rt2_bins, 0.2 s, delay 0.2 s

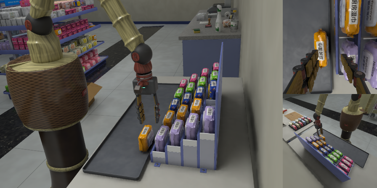R 597 -261 149, 2 0 -100, 99 -12 2, 52. Base. Camera 779 -1194 678, -20 89 -40, 98 17 -10

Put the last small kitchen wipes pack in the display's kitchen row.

0 126 128 126 129 129 128 155 128 128 128
